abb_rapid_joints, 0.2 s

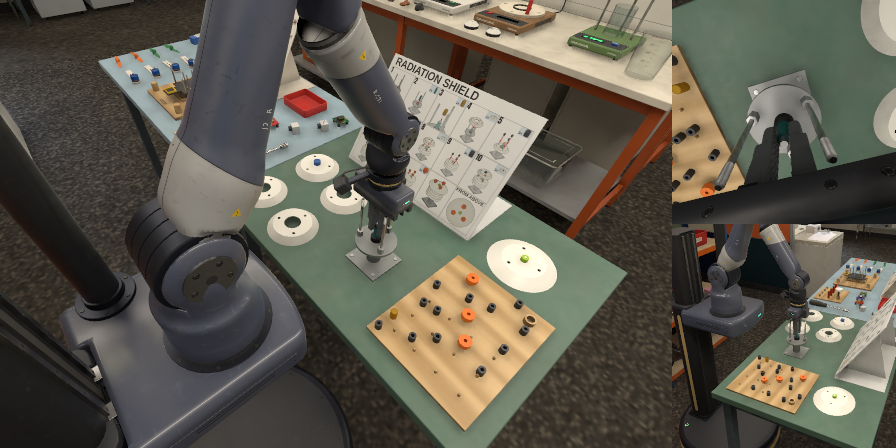R joints 0 34 111 0 36 1, 409 2 104, -1 0 -100, 1 100 0, 14. Torso joints 584. Base. Camera 11 -330 644, 45 52 -72, 77 -64 2
MoveAbsJ [-0.4,33.7,110.5,-0.3,36.0,1.1], vmax, fine, tool0;
g_MoveTo 13.9;
Set_torso [583.8];
Set_base [0.0,0.0,0.0];

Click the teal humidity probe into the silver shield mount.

MoveAbsJ [-0.5,33.8,110.5,-0.3,36.0,1.2], vmax, fine, tool0;
g_MoveTo 22.7;
Set_base [0.0,-0.1,0.0];
